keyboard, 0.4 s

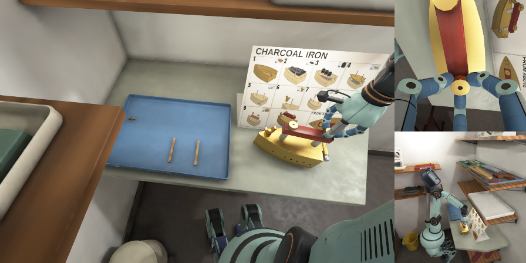R 397 437 262, 0 100 0, 79 0 61, 21, tips 0 -19 146, 16 9 146, -16 9 146. Base. Head -7 59. Camera 597, 0 86 52, 100 0 0

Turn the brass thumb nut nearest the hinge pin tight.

> e47 x14
